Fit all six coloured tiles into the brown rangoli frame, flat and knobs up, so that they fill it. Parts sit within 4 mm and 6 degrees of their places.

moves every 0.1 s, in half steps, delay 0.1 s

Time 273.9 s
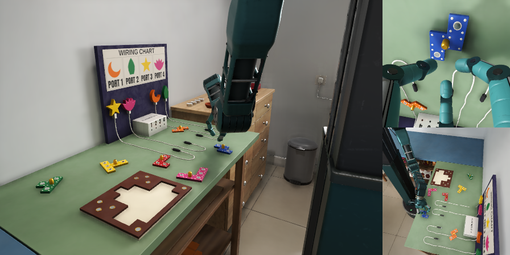C520 R529596496491598517422503438030t500477652i520512652m480512652e527548411

R513508502482456483500
R511506501485464488500
R508506499489470493500
R506506500492478496500
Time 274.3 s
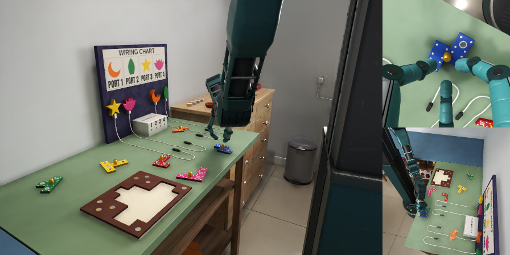C520 R532598496499600503445502417030t500477652i520512652m480512652e528546414

R504504501497486499500
R502502499500492500500
hold
R500500500
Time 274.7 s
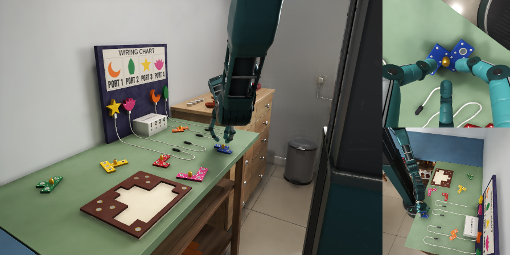C520 R533599496500600500454500411030t500477652i520512652m480512652e528546414

hold
R500502500t500502500i499499500m501499500
R500516500499502498500t500504500i497498500m503498500
R500532500t500504500
R500534500t500504500i497498500m503498500
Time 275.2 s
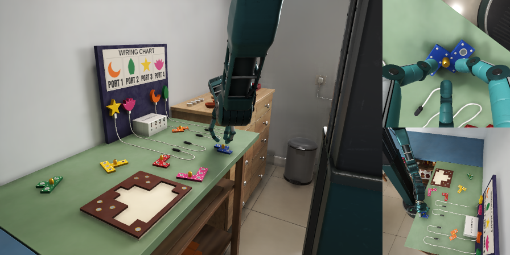C520 R533602496501600500453500412026t500479652i519511652m481511652e528546415

R500526500t500504500i497498500m503498500
R500516500t500504500i497498500m503498500
R500508500t500504500i497498500m503498500
Rt500504500i497498500m503498500
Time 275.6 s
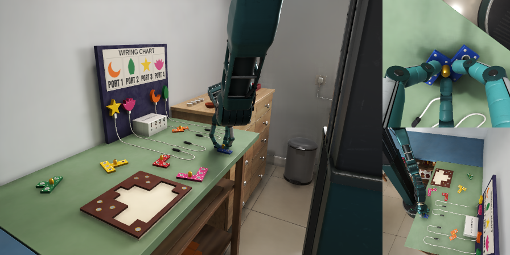C520 R533607496500600500453500412018t500484652i515509652m485509652e528546415

Rt500504500i497498500m503498500
R500500500t500504500i496498500m504498500
Rt500504500i496498500m504498500
Rt500504498i494497497m506497497
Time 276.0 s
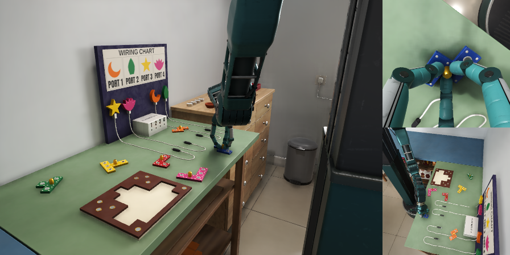C520 R533607496501600500453500412010t500488653i512507653m488507653e528546415

Rt500515491i481489487m519489487
Rt500525483i469482474m531482474
Rt500527480i467481470m533481470
R500496500t500526481i467481471m533481471
R499482498t500525482
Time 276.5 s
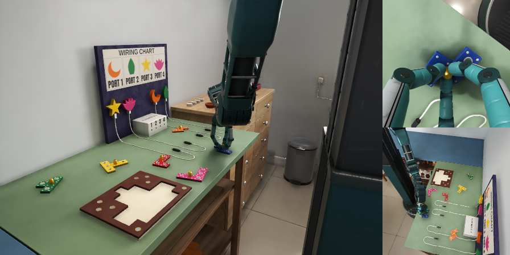C520 R533607496501600500453500412006t500491651i511506651m489506651e528546415

R497466497t500525483
R489452493506500500500
R480444485516500499500
R468440473531500498500
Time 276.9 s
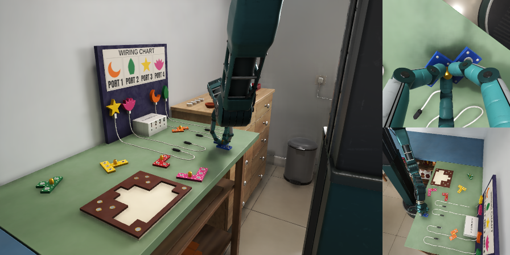C520 R531598496501600504453504412006t500491651i511506651m489506651e527548410

R456442462546500497500
R448450450553498501500
R442458441554498505500
R441468437549496509500
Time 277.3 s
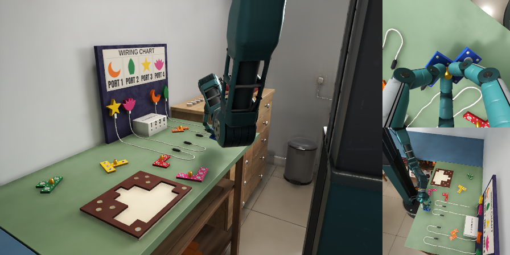C520 R521587488501593537453533418006t500491651i511506651m489506651e527556386

R441478435544496513500
R439486430535494516500
R436492422525492517500
R436496414506492517500
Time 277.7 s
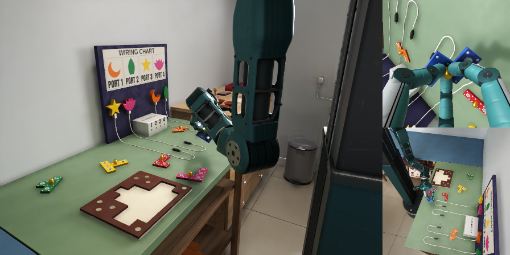C520 R508581473492577563452552430006t500491651i511506651m489506651e535556365

R436498408486492515500
R439504406470492510500
R444510409460494505500
R449514410453494499500
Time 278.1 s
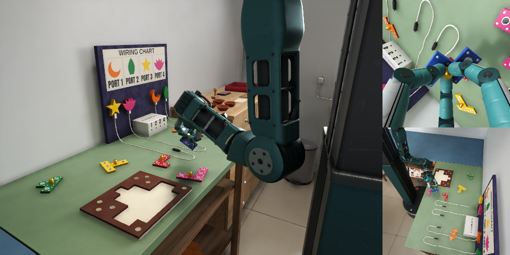C520 R494581453482583553451539422006t500491651i511506651m489506651e541555363

R453518408451494493500
R457526409451496487500
R464534411451498480500
R471544419456498477500
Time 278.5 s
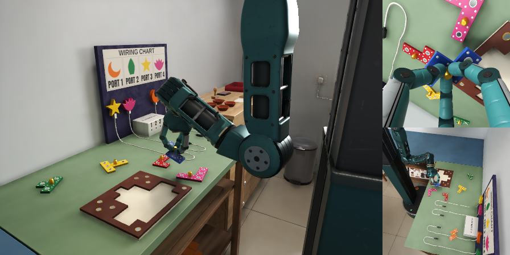C520 R485586433486596523454514412006t500491651i511506651m489506651e535556371

R477550432465498478500
R485552450478498484500
R493550466487498492500
R497540480492500496500
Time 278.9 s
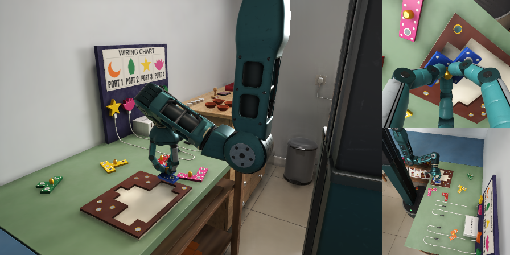C520 R481597420500600502456502410006t500491651i511506651m489506651e531556374

R499530492
R499516498
hold
hold
